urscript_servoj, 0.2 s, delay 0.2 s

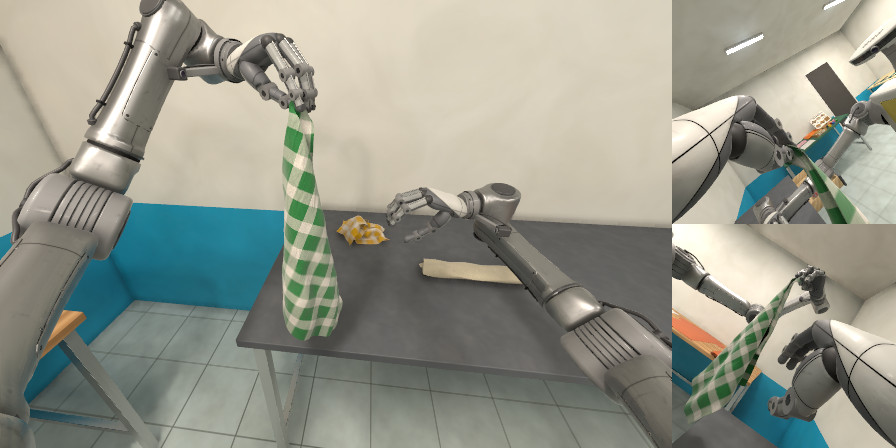R joints 59 33 -32 52 -41 86 98, 679 -84 1096, -16 75 -64, -13 63 77, 50, tips 13 18 134, 25 84 135, 7 84 135, -11 84 132. L joints 82 45 -17 70 148 -94 -40, 582 113 1362, -31 -63 -71, 32 64 -70, 0, tips 19 -52 132, 27 -61 137, 7 -56 135, -12 -52 131. Torso joints 690. Base. Head 6 30. Camera 147 10 1413, 86 9 -50, 10 -99 0
servoj([1.0358, 0.5832, -0.5531, 0.9081, -0.7121, 1.5018, 1.7103]) # right
rq_move(133) # right
set_thumb([0.013, 0.018, 0.134]) # right
set_index([0.025, 0.084, 0.135]) # right
set_middle([0.007, 0.084, 0.135]) # right
set_ring([-0.011, 0.084, 0.132]) # right
servoj([1.4302, 0.7932, -0.2909, 1.2215, 2.5809, -1.6490, -0.6986]) # left
rq_move(255) # left
set_thumb([0.019, -0.052, 0.132]) # left
set_index([0.027, -0.061, 0.137]) # left
set_middle([0.007, -0.056, 0.135]) # left
set_ring([-0.012, -0.052, 0.131]) # left
set_torso([0.690])
set_base([0.000, 0.000, 0.0000])
set_head([0.1047, 0.5239])

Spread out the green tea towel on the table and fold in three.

servoj([1.0464, 0.5693, -0.5625, 0.9151, -0.7078, 1.5171, 1.7176]) # right
servoj([1.4046, 0.8122, -0.2786, 1.3010, 2.6070, -1.6254, -0.6633]) # left
set_thumb([0.019, -0.059, 0.129]) # left
set_index([0.024, -0.049, 0.133]) # left
set_middle([0.007, -0.052, 0.134]) # left
